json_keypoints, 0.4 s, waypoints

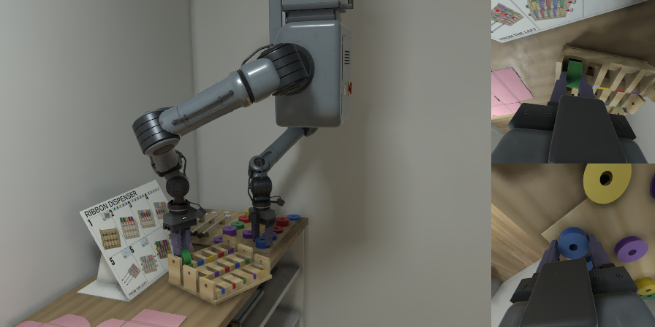R 238 -264 32, 0 0 -100, 87 -49 0, 57. L 405 84 115, 0 0 -100, -47 -88 1, 26. Base. Camera -230 1409 677, 29 -94 -20, -96 -29 -3
{"right": {"points": [238.4, -263.1, 152.4, 204.4, -244.8, 32.5, 271.6, -282.3, 32.4]}, "left": {"points": [405.1, 84.3, 234.6, 393.9, 63.7, 114.7, 415.3, 104.0, 114.5]}, "base": [0.0, 0.0, 0.000]}

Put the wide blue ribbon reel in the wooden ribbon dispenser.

{"right": {"points": [235.2, -269.2, 177.5, 208.4, -247.8, 57.7, 267.0, -280.5, 57.6]}, "left": {"points": [405.0, 84.4, 234.7, 390.3, 57.2, 114.8, 418.7, 110.6, 114.5]}, "base": [0.0, 0.1, 0.000]}
